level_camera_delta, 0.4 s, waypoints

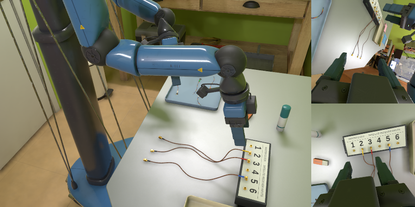R 199 561 532, 24 97 -7, -34 1 -94, 60. L 33 526 760, 12 55 -83, -5 -83 -56, 80. Camera 1456, -4 64 77, 100 6 0

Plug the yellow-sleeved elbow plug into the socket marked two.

done
